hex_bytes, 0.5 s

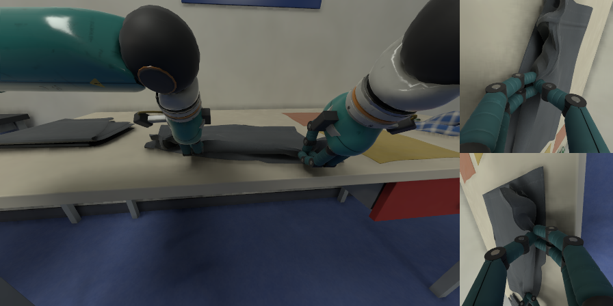R 166 138 291, -1 72 69, 0 69 -72, 0, tips 0 -8 146, 12 4 147, -12 4 147. L -85 140 350, -8 69 72, -6 -72 69, 0, tips 0 5 145, 12 -7 147, -12 -5 146. Base. Head 0 26. Camera 974, 0 44 90, 100 0 0

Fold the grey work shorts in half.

8067F37FD4717F280CB998006258968009B88648009BB85C80A7FF804BAE7EF7F9B9A8009DA88A80066A85E80066185B800800800800800
